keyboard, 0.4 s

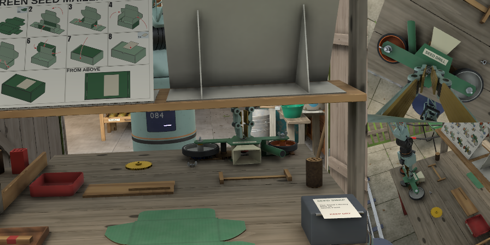R 183 422 1824, 0 100 -1, -95 0 -32, 15. Camera 1363, -1 21 98, 100 5 0

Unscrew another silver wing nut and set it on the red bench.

> d1 s1 e12 z26
